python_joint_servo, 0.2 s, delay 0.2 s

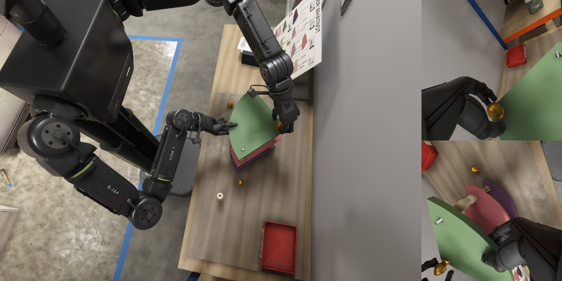R joints 32 28 -74 123 -9 -77 -115, 463 -2 234, 95 31 2, 2 1 -100, 7, tips 13 30 104, 21 49 105, 6 49 105, -9 36 47, -18 35 42. L joints 93 21 -110 76 94 -36 3, 610 12 262, 0 3 -100, -62 78 2, 35, tips 12 -16 104, 20 -65 105, 5 -62 105, -8 -34 52, -19 -33 47. Torso joints 926. Base. Camera 491 -308 941, -14 32 -94, 98 17 -8
right.servo_j([0.561, 0.488, -1.295, 2.149, -0.160, -1.342, -2.015])
right.gripper.move(0.007)
right.move_thumb(0.013, 0.030, 0.104)
right.move_index(0.021, 0.049, 0.105)
right.move_middle(0.006, 0.049, 0.105)
right.move_ring(-0.009, 0.036, 0.047)
right.move_little(-0.018, 0.035, 0.042)
left.servo_j([1.616, 0.371, -1.922, 1.323, 1.648, -0.634, 0.051])
left.gripper.move(0.035)
left.move_thumb(0.012, -0.016, 0.104)
left.move_index(0.020, -0.065, 0.105)
left.move_middle(0.005, -0.062, 0.105)
left.move_ring(-0.008, -0.034, 0.052)
left.move_little(-0.019, -0.033, 0.047)
torso.move(0.926)
base.move(0.000, 0.000, 0.000)

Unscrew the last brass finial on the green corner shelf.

right.servo_j([0.560, 0.488, -1.296, 2.151, -0.163, -1.343, -2.014])
right.gripper.move(0.000)
right.move_thumb(0.015, 0.049, 0.096)
right.move_index(0.019, 0.041, 0.102)
right.move_middle(0.005, 0.039, 0.100)
right.move_ring(-0.009, 0.036, 0.046)
left.servo_j([1.463, 0.333, -1.668, 1.077, 1.980, -0.893, -0.775])
left.gripper.move(0.021)
left.move_thumb(0.013, -0.023, 0.104)
left.move_index(0.020, -0.056, 0.105)
left.move_middle(0.006, -0.056, 0.105)
left.move_ring(-0.008, -0.034, 0.055)
left.move_little(-0.018, -0.032, 0.050)
